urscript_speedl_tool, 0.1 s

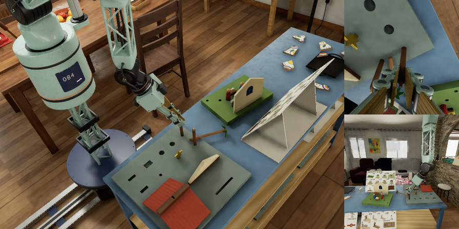R -76 941 866, 48 87 1, -4 0 100, 12. Camera 1064, -8 72 69, 99 11 0

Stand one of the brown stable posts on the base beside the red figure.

speedl(in_tool([-0.042, 0.001, -0.075, 0.00, 0.00, 0.00]), a=5)
rq_move(255)
